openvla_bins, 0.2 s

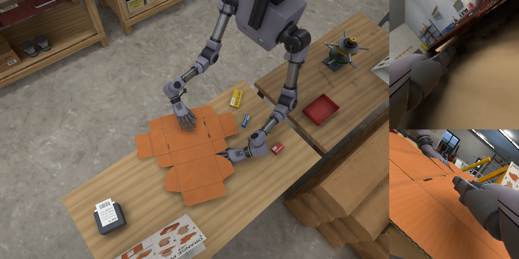R -48 -52 1568, 19 69 70, 43 58 -69, 30, tips 56 104 75, 30 143 97, 5 153 102, -20 142 101, -44 120 88. L 184 171 1523, -45 44 78, 88 6 47, 29, tips 55 -104 75, 30 -143 97, 5 -154 102, -20 -145 97, -44 -119 89. Base. Camera 2190, 5 -43 -90

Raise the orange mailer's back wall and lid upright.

136 138 119 131 126 122 79 128 128 128 128 128 128 128 128 128 128 128 128 128 128 128 128 128 128 128 128 128 77 128 128 128 128 128 128 128 128 128 128 128 128 128 128 128 128 128 128
